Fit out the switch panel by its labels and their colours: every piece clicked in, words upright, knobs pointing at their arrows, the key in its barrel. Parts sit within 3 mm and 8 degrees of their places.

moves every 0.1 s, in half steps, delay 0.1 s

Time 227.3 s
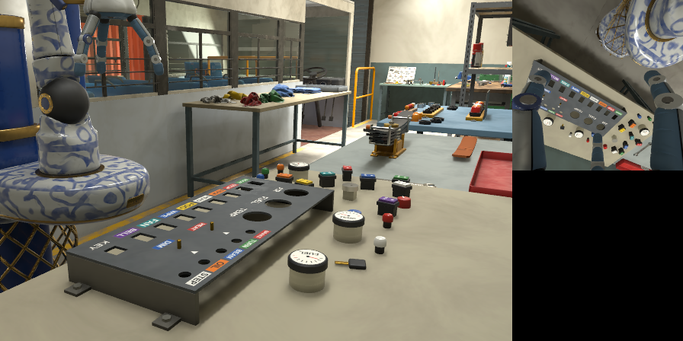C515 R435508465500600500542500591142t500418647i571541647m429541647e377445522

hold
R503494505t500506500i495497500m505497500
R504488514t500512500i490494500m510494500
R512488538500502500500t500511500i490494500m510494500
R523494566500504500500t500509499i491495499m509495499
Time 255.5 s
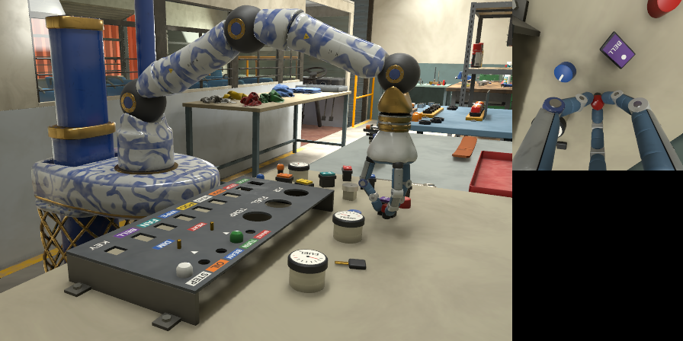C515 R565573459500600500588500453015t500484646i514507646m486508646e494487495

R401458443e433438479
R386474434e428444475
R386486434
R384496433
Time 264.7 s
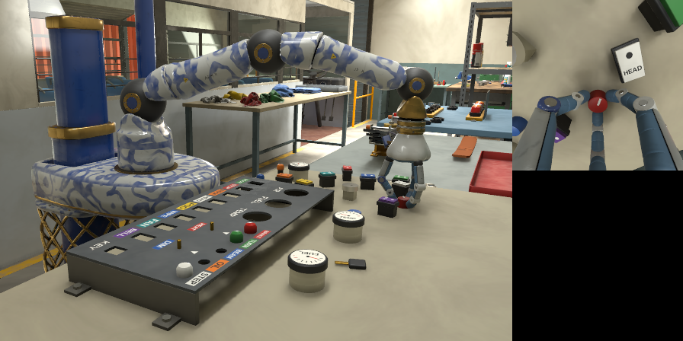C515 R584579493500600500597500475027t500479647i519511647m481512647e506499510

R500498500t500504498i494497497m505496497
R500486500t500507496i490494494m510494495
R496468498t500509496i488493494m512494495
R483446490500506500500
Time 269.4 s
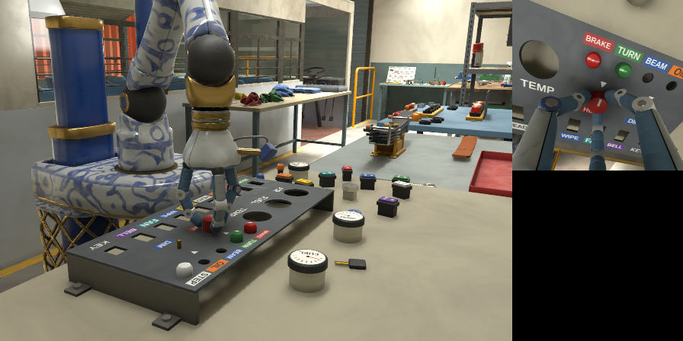C515 R484567423500600499436500424025t500480646i518510646m482511646e463463490

Rt500498500i501501500m499501500
Rt500498500i502501500m498501500
Rt500498500i502501500
Rt500498500
R500500500t500498500i501501500
Ri501501500
R500498500t500499500
R500486500
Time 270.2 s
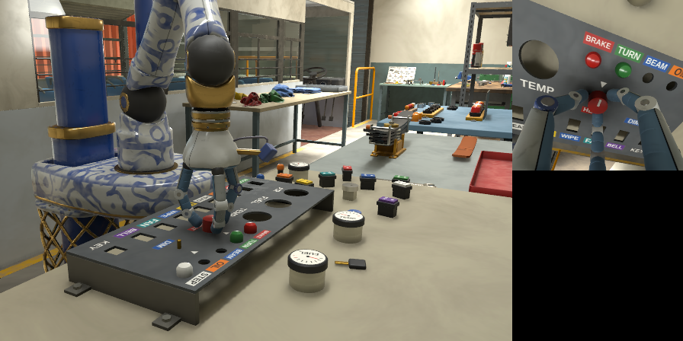C515 R484567423500600499436500424033t500475647i521512647m479512647e463463490

R500474500t500503500i497498500m503499500
R498472501t500508500i492496500m508496500
R498478501501500502500t500512500i490494500m510494500
R500486503t500503499i495497498m505497498
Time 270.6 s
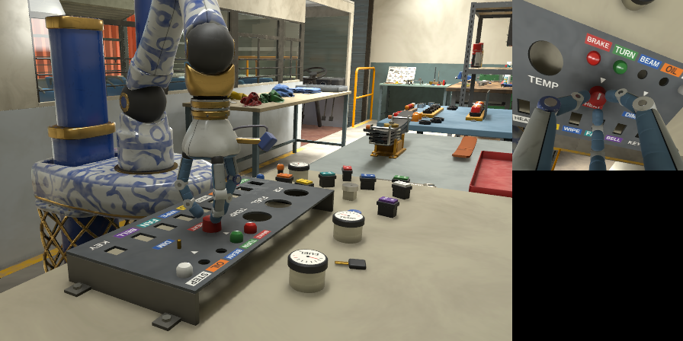C515 R484563423500600499436500423023t500481647i517510647m483510647e462462492

Rt500501500i498499500m502499500
Rt500501500i499500500m501500500
Rt500505499i495497498m505497498
R499502498t500501500i498499500m501499500
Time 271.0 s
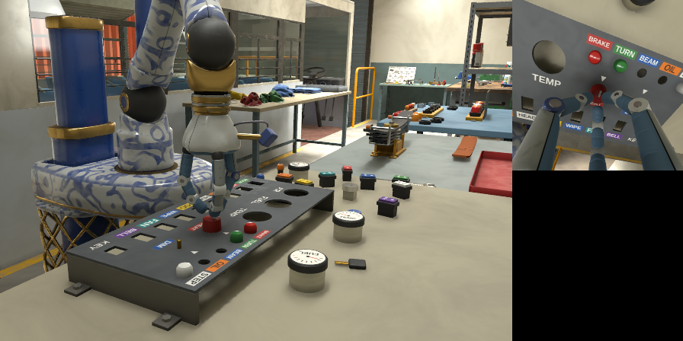C515 R484561423500600500436500423014t500485646i513508646m487508646e462461492

R500504500t500501500i499499500m501499500
R500512500t500503499i496498498m504498498
R500520500t500500501i500499500m500499500
R500526500t500503499i496498498m503498498
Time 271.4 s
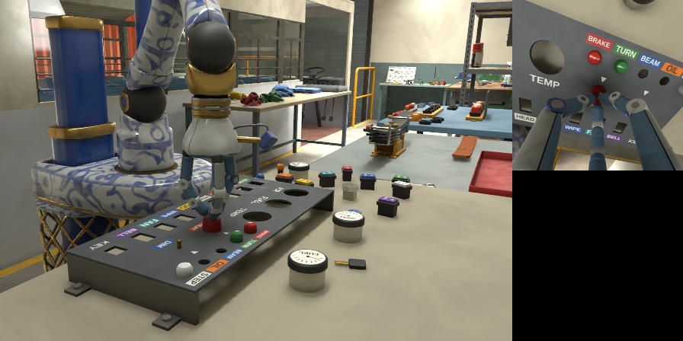C515 R484563423500600500436500423006t500488646i509505645m491505645e462462492

R500530500t500504498i496497498m504498498
R500532500t500505498i495497498m505497498
Rt500505498i495497498m505497498
Rt500505498i495497498m505497498
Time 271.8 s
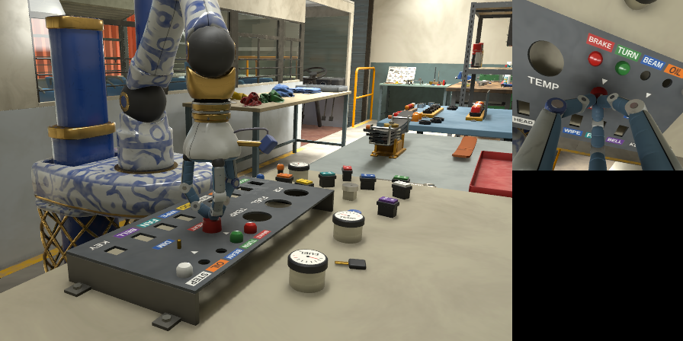C515 R484564423501600499436500423002t500489645i506504643m493504643e463462491

hold
hold
R498528497
R498530497
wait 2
R504506502
R517484510
R549478531500496500500t500499501i501501501m499501501
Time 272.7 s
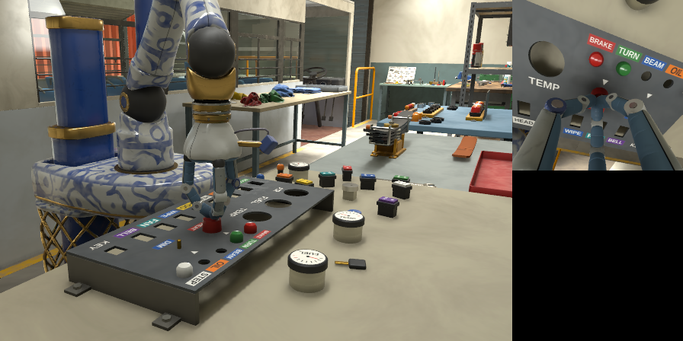C515 R484564423500600500436500423000t500490644i506503642m494503642e463462491

R578482555500488500500t500488502i511507503m489507503
R599492567500480500500t500482502i518511503m483511503
R610498571500474500500t500484502i517510503m484510503
R611498573500472500500m490506501
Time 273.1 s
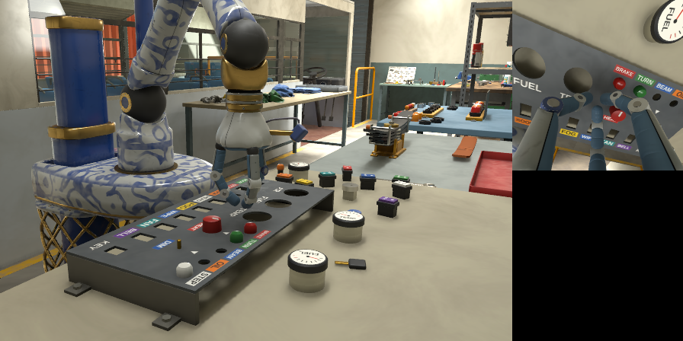C515 R499561433500600500442500418020t500480646i515508645m485508645e466460498

R611500573500470500500t500497500
R612500575500470500500
R612502575500470500500
R609508574502470499500
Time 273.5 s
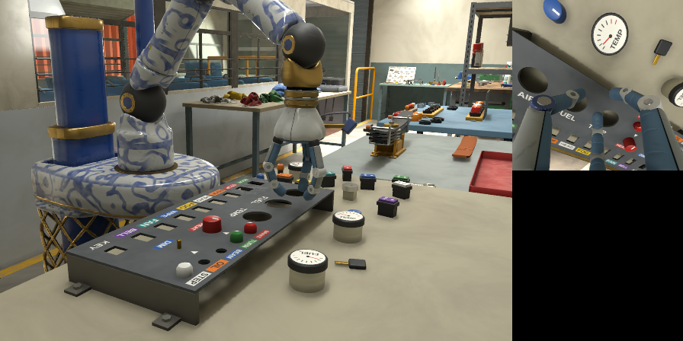C515 R520561447500600500459500409041t500471647i525514647m475514646e474462504

R607514571502470499500
R594528563500474497500
R575542550499480498500
R543546529
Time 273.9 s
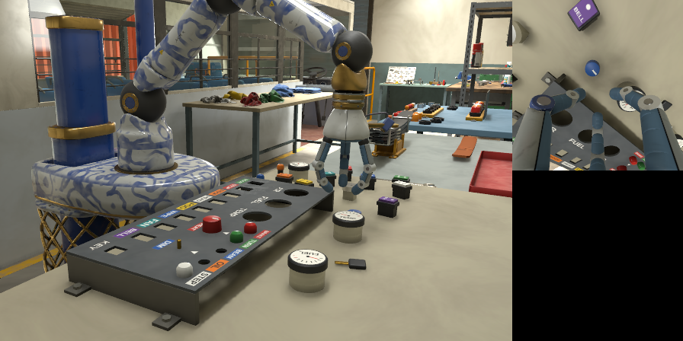C515 R546564465499600500482500402041t500471646i525514647m475514646e484469507

R518544512502496499500
R504526502
hold
R499500498499500498500
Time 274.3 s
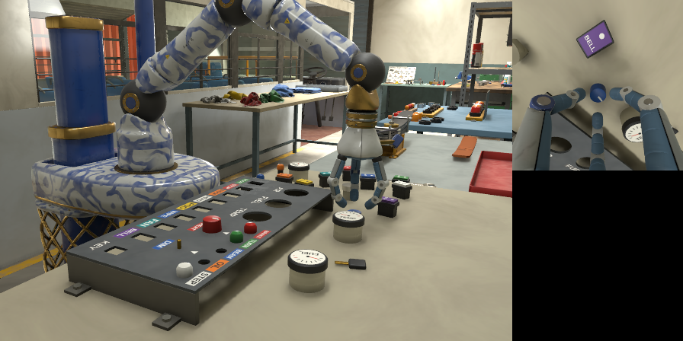C515 R551573469499600500487500401041t500471646i525514647m475514646e490474507

hold
hold
hold
R498508501
R497516500
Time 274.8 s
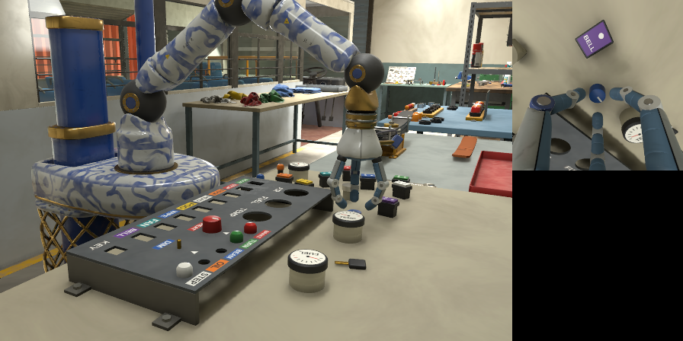C515 R551573468500600500487500401041t500471646i525514647m475514646e489474507

R499522498
R499524498t500503500i497498500m502499500
R500520500t500505500i495497500m504498500
R500514500m504498500
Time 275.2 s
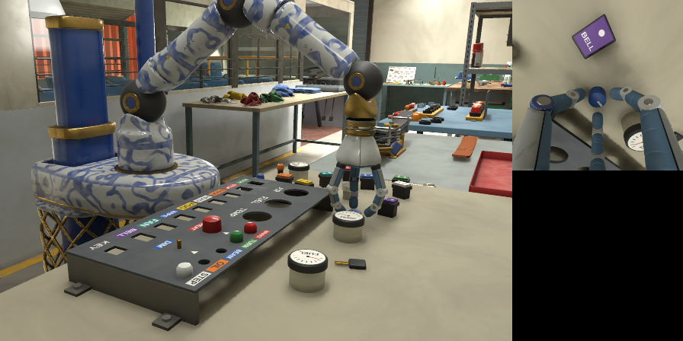C515 R551577468500600500487500401040t500472646i525514647m475514646e490475507

R500508500t500505500i495497499m504498500
Rt500505500i495497499m504498500
Rt500505500i495497500m504498500
Rt500501500i500501500m504497500
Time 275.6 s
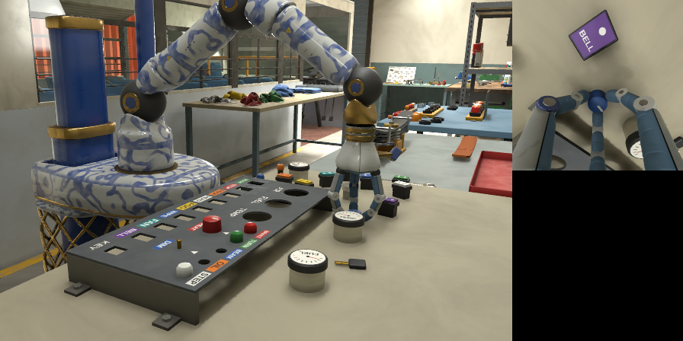C515 R551579468500600500487500401029t500477647i520511647m479512646e491476506

R500496500t500502499i497498499m503498499
R499482498t500506497i493496496m507496496
R496464498500498500500t500507497i491495496m507496496
R485440489500492500500
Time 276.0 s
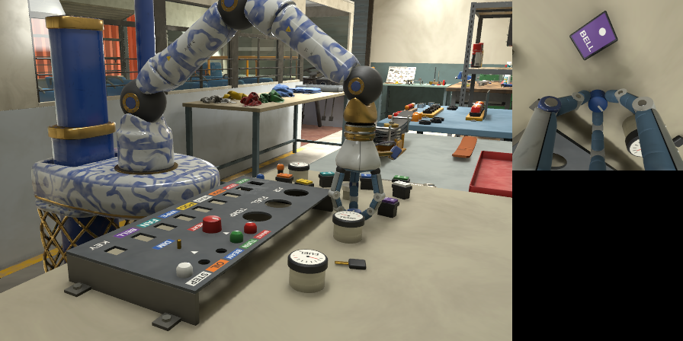C515 R551578468500600500487500401026t500479646i518511647m482511647e491475507

R471426476500482500500
R443428455501468502500
R420440436501454502500i492494496m507496497
R407460424501442502500t500507497i490494495m509495496
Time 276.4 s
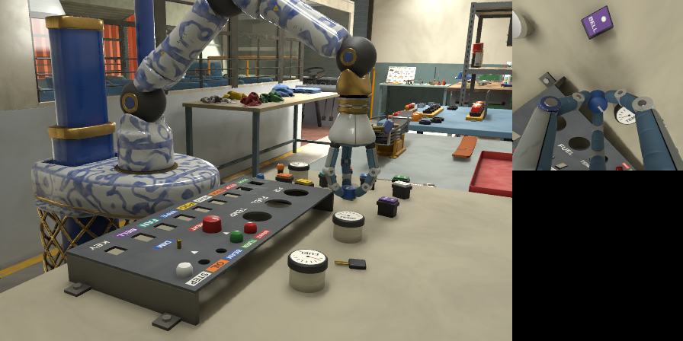C515 R547566465501600500497500400025t500480646i518510646m482511646e483468506

R402478420500436503500t500508497i489493495m510494496
R398490415500432503500
R395498415501430502500m509495496
R396500417501430502500
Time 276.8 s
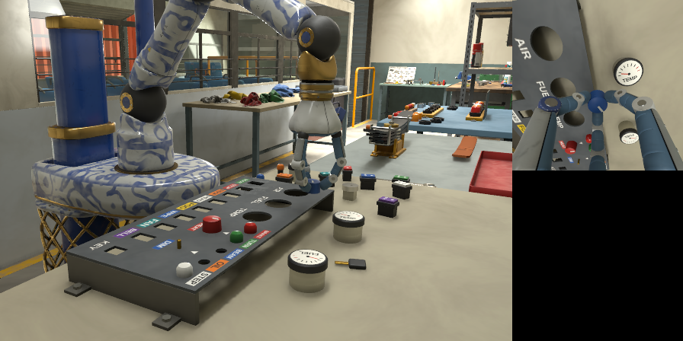C515 R524558446500600500545500410024t500480646i518510646m482510646e470462498

R398500415500430503500
R398498415498430501500
R399500417500432500500
R398502418501436502500
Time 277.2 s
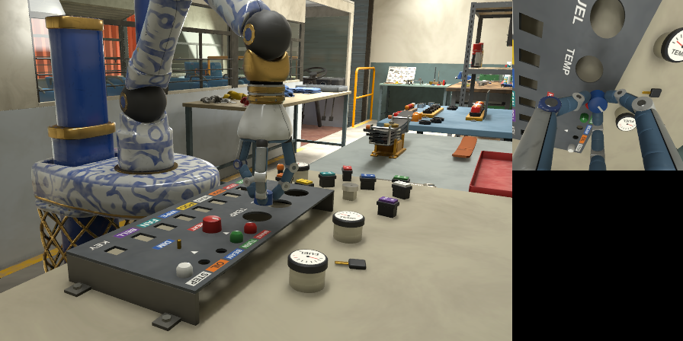C515 R502558428500600500583500444024t500480646i518510646m482510646e460462489

R400504419501440502500
R411506426498450501500
R424510439498464501500
R448516458498480501500
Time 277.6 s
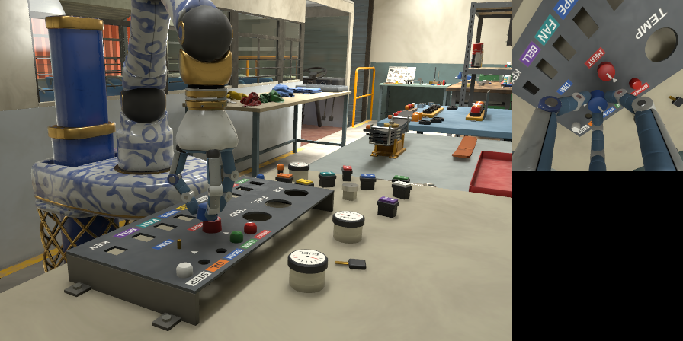C515 R483558412500600501598500481024t500480646i518510646m482510646e450465480

R472522478500492500500
R490516493t500507498i491494496m508496497
R496506498498500501500t500505498i493495496m506497497
hold
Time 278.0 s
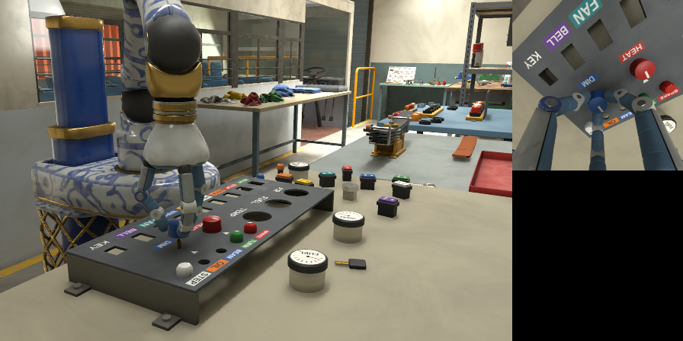C515 R474562404500600501600500494024t500480646i518510646m482510646e447468475

hold
Ri493495497
hold
hold
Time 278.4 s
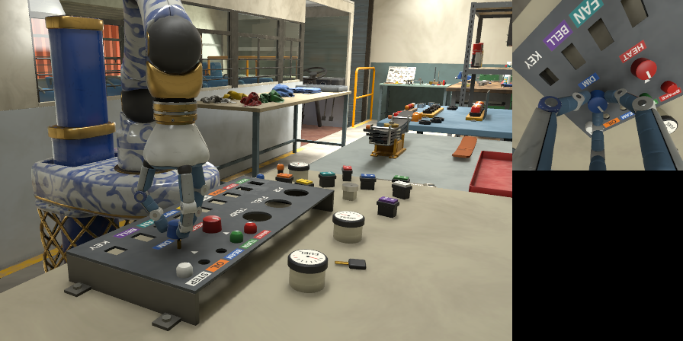C515 R473562404500600500600500494025t500480646i518510646m482511646e448468475

R500504497503500498500
R502508496505500497500
R502510496
R502508499
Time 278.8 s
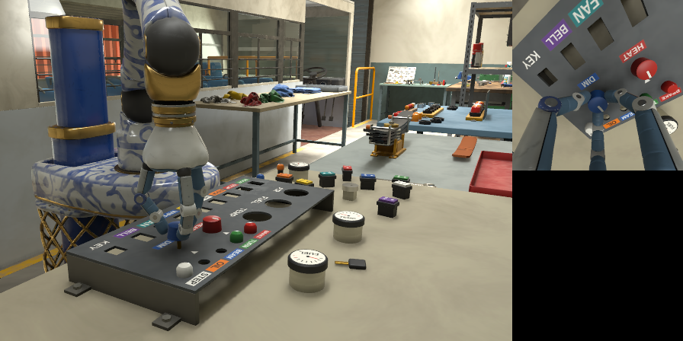C515 R474563404501600502600499494025t500480646i518510646m482511646e447469474

R500510500
R500510500
hold
hold
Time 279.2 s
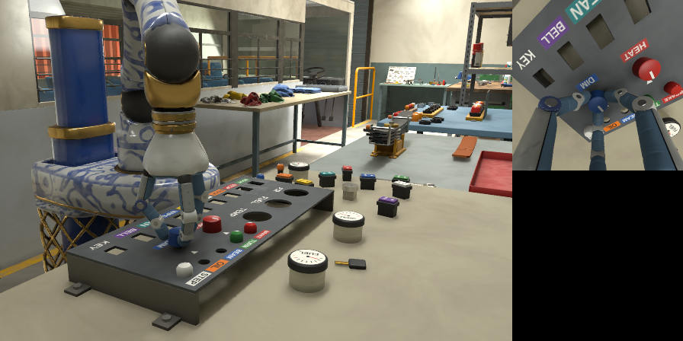C515 R474565404501600502600499494025t500480646i518510646m482511646e448470473

hold
R500506500i491496496
R502510499t500504498i493497497m504497498
R502508499t500501499i498499499m501499499
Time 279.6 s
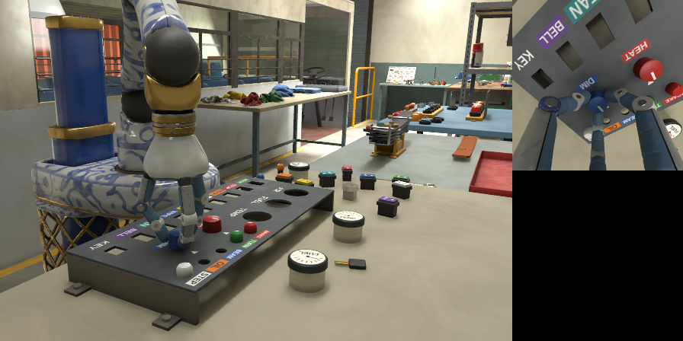C515 R474566404501600502600499494025t500480646i518510646m482511646e448470473

Rt500499500i501500500m500501500
Rt500499500i501501500m499501500
Rt500499500i502501500m498501500
Rt500498500i502501500m498502500
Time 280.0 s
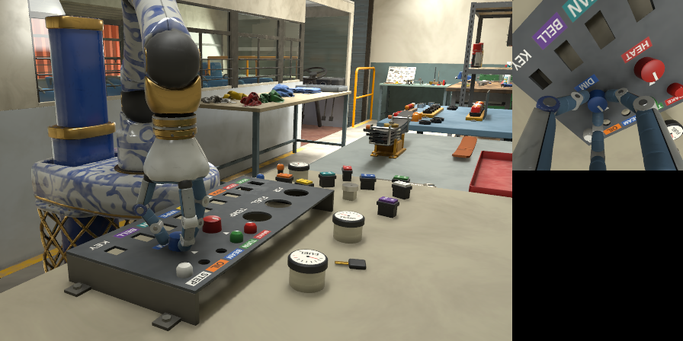C515 R474567404501600502600499494028t500478646i520510646m481511646e448471473

Rt500497500i502501500
Rt500498500m499501500
R500498500i501501500m499500500
R500486500t500499500i501501500m498500501
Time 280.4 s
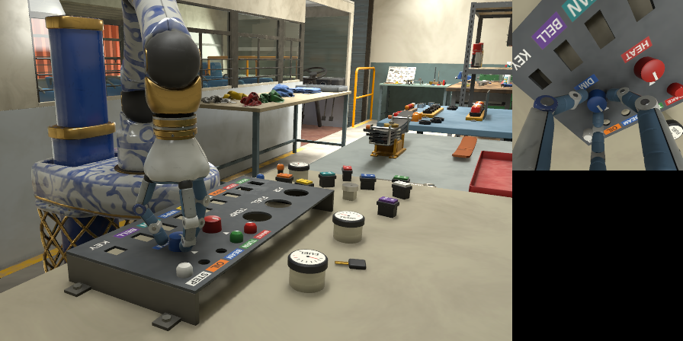C515 R474567404501600502600499494033t500475646i522512646m479513646e448471473

R498474501t500502500i497499500m500499501
R500472503498500501500t500508500i492496500m506496501
R500478503497500502500t500512500i490495500m510494500
R500488503t500502499i498499499m503498499
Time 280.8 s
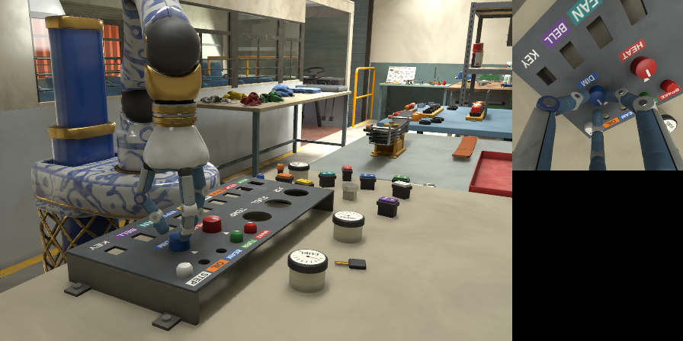C515 R474562404501600501600499494025t500480647i518510647m481511647e447469474

R498494501498500501500t500505498i493496497m507496497
R500500500t500504500i496498500m504498500
Rt500502500i497499499m503498499
R500502500t500504498i495497497m506497497
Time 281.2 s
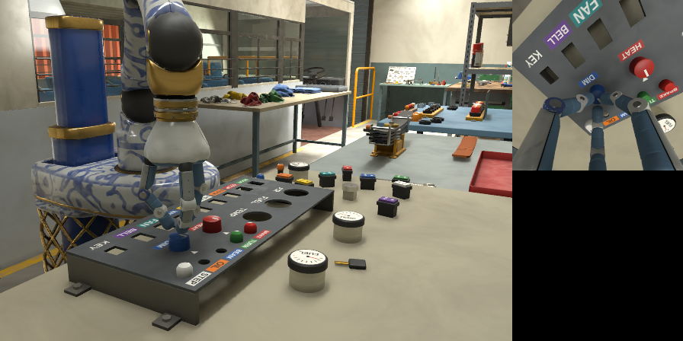C515 R474561404500600500600500494010t500486646i511506646m488507646e448468475

R500504500t500499501i501501501m499501501
R500512500t500502500i499499500m502499500
R500520500t500504499i495497498m505497498
R500526500t500500501i501500501m499500501
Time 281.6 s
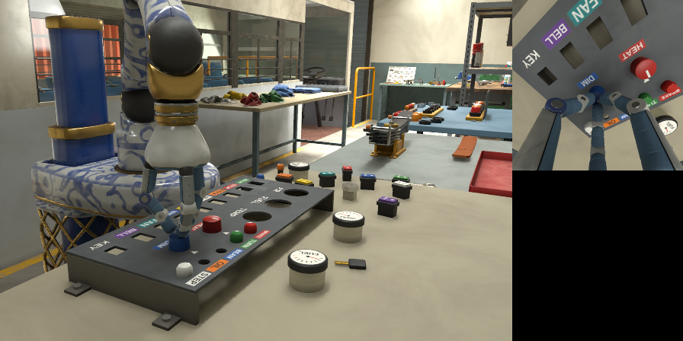C515 R474563404500600500600500494007t500488646i510506645m490506645e448468475

R501532502t500500501i501500501m499500501
R504532499t500502499i498499499m502499499
hold
Rt500502500
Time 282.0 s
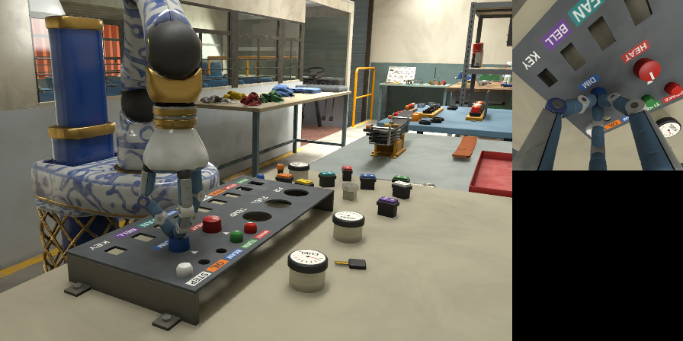C515 R473564404500600499600500494002t500489644i507504643m493505644e448469475

hold
R507524500
R512502504
R524478513502500499500t500501501i499499500m501499500
R549472534502502499500t500497500i504502501m496502501
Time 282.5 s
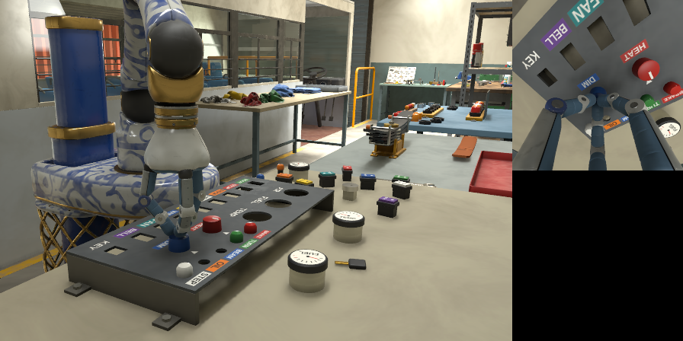C515 R474564404499600499600501494002t500489645i507504643m493504643e448469475

R571476555500506500500t500487502i512507503m488507503
R589490567500510500500t500482502i517510503m483510503
R600494576499514498500t500486501i514509502m485509502
R604496581500518497500
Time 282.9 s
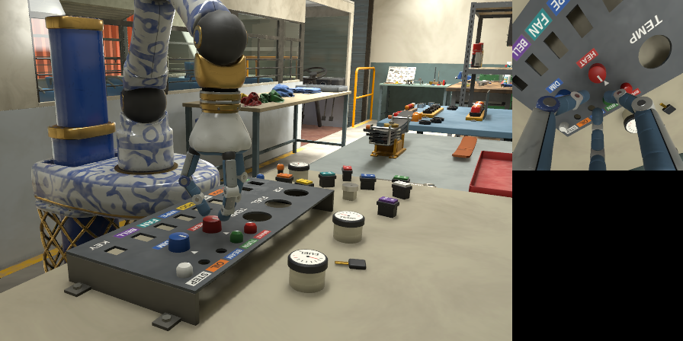C515 R491559417499600500599501488030t500475647i520511646m481511646e453465481

R604498581502522499500
R603500576500522500500
R603500576500522500500
R605500578502522499500
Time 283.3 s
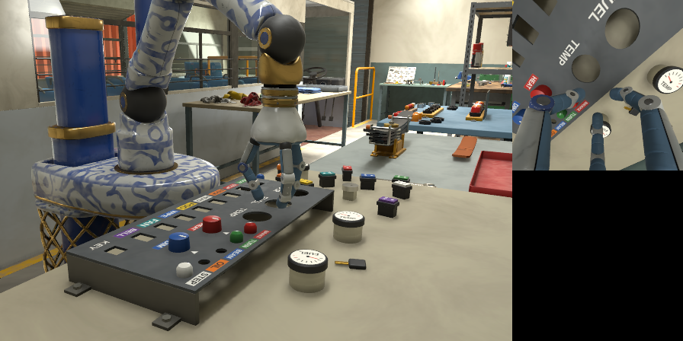C515 R510559432499600500597500475042t500471646i525515647m474515647e462463489

R605500578500522497500
R605500578499522498500
R603500579500524500500
R605500578502524499500
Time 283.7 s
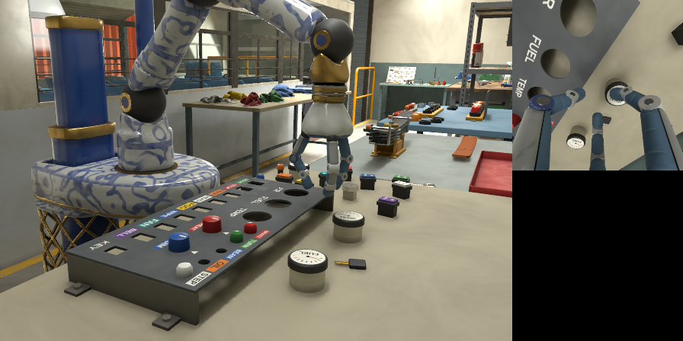C515 R535559451499600499590500457042t500471646i525515647m474515647e473465496

R605502578500522497500
R604504581499520498500
R601510576499518498500
R589522567500514497500
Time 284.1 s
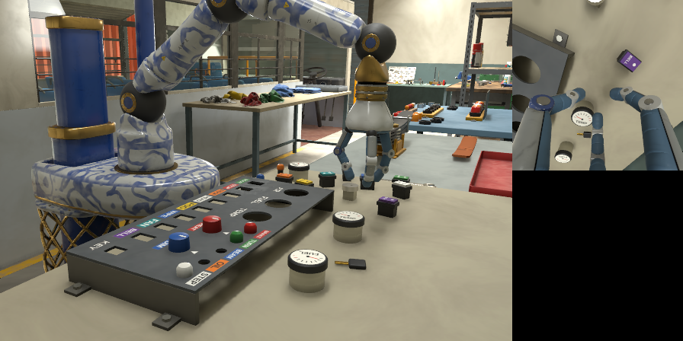C515 R557560468499600500582500443042t500471646i525515647m474515647e486473502

R572532552500510497500
R544538535
R520538515
R504524502
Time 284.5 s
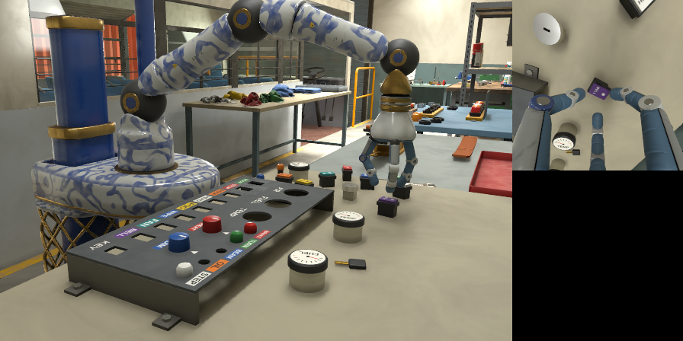C515 R570566478499600500579500438042t500471646i525515647m474515647e496483506

hold
R500500500500502500500
hold
R500500500500500500500
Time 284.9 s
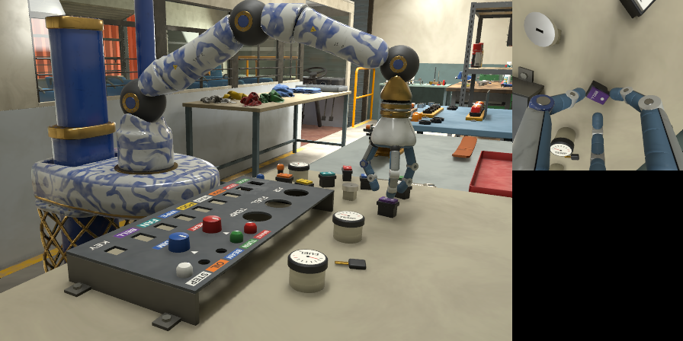C515 R571569478500600500578500438042t500471646i525515647m474515647e497484506

hold
hold
R497508500500498500500
R493518500
R496526501
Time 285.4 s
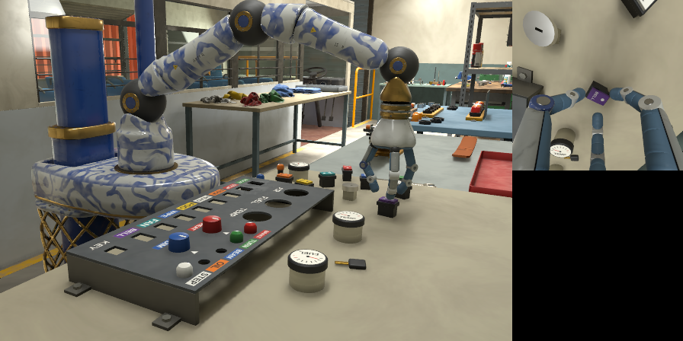C515 R570570478500600500579500438042t500471646i525515647m474515647e497484506

R500526500t500502500i498498500m503498500
R500522500t500504500i496497500m505497500
R499514498t500504500i496497500
R500506500t500504500i495498500m505497500
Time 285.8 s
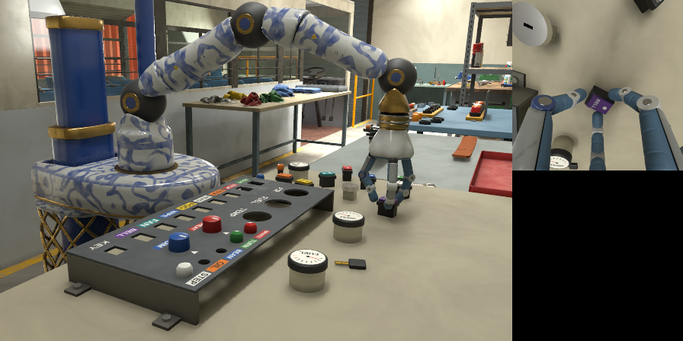C515 R570575478500600500579500438036t500474646i523513647m477513647e498485505

R500502500t500504500i495498500m505497500
Rt500504500i495498500m505497500
Rt500501500i498499499m502499499
R500498500t500503499i494497497m507497497
R500486500t500507497i490494495m511494495
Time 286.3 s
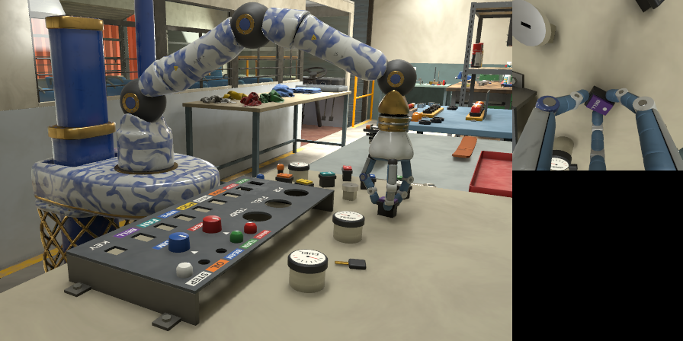C515 R570576478500600500579500438030t500477647i520511647m480511648e498486505

R497468500t500508496i488493494m512493494
R488444494i488494495
R475426486500498500500
R450422472
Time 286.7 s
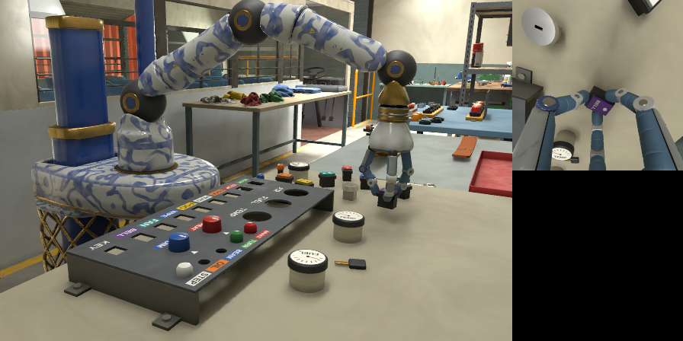C515 R569569478500600500579500438027t500478646i519510646m481510647e496483506

R425430460501498502500m511495495
R407450448501496502500
R398468443
R394484441501496502500
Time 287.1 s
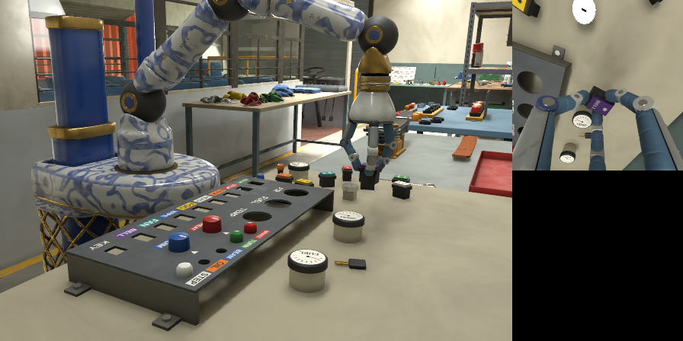C515 R555555470500600500580500440027t500478646i519510646m481510647e484470504

R390494438501494502500
R391500440
R392500442498496501500
R391498440498494501500
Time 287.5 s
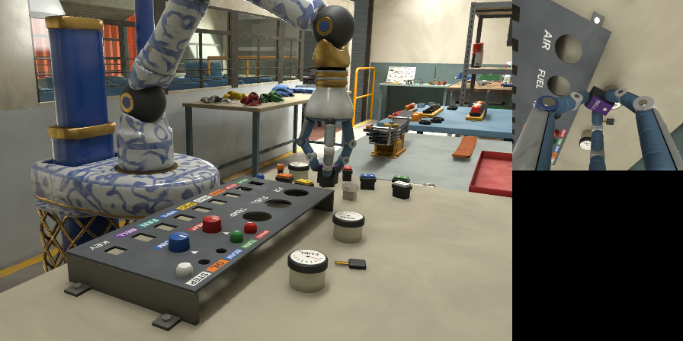C515 R535553458500600500582500443027t500478646i519510646m481510647e470461502

R391498440501494502500
R391500440501496502500
R393500439500496503500
R391500440500494503500
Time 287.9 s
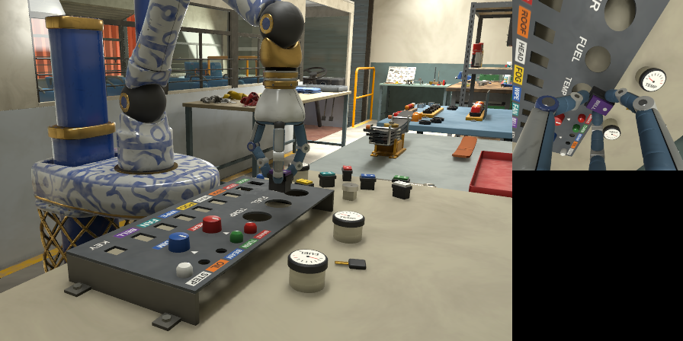C515 R509553444501600500584499446027t500478646i519510646m481510647e459456500

R392500442501494502500i488496495
R391500440500496500500
R393500439500496500500
R394504441500496503500
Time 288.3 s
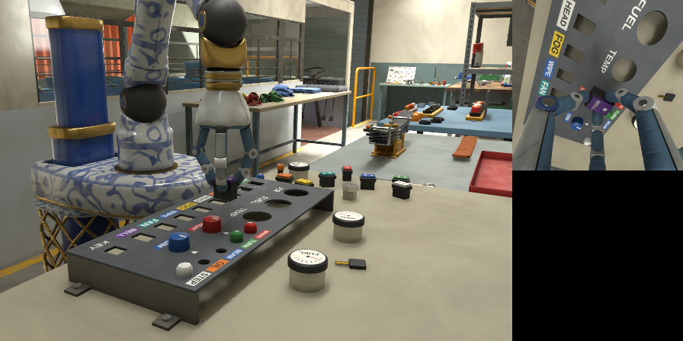C515 R485553430501600500586500449027t500478646i519511646m481510647e451455496

R394510441500496503500e466510466
R408518450
R427528459
R458534476
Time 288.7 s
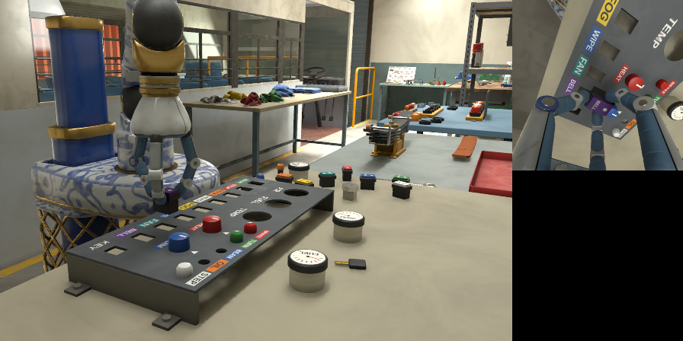C515 R463555418500600500588500452027t500478646i519511646m481510647e444457489

R480536490
R493522497
hold
hold
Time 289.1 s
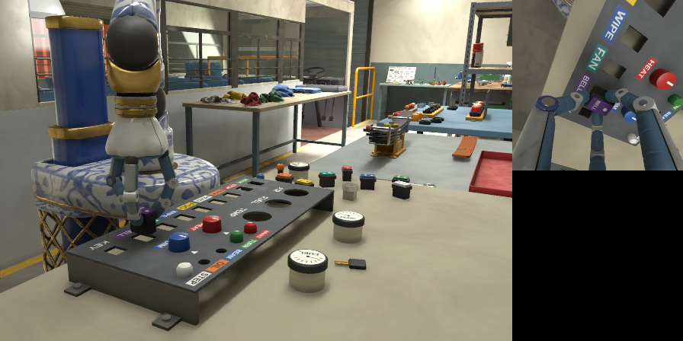C515 R457562415500600500588500452027t500478646i519511646m481510647e443460485

Rm512495495
hold
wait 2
R500504500498498497500
R500508500494496495500
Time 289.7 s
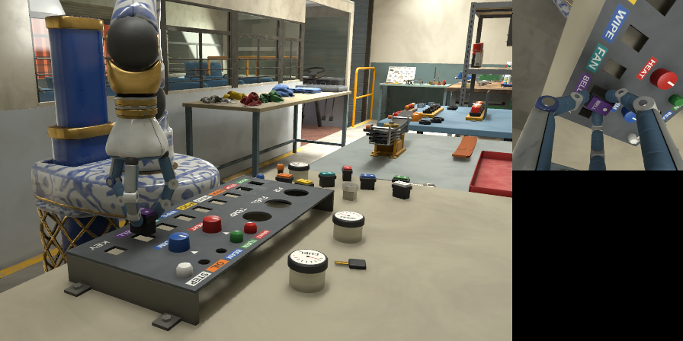C515 R457562415500600500588500452027t500478646i519511646m481510647e443460485

R500508500
R501510502
R501510502
R500510500
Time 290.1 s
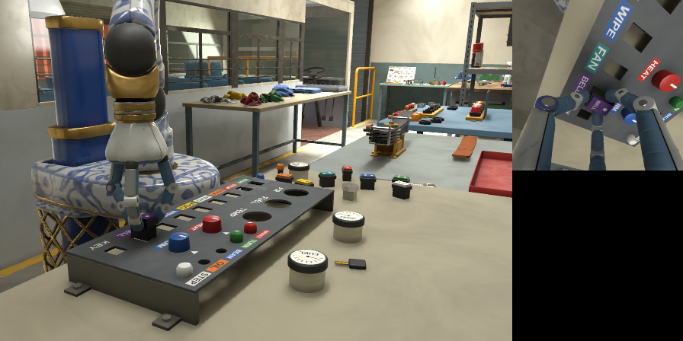C515 R457564415502600497588497453027t500478646i519511646m481510647e442459485

hold
hold
hold
R500506500t500506498i488495495m513496494
R500512500
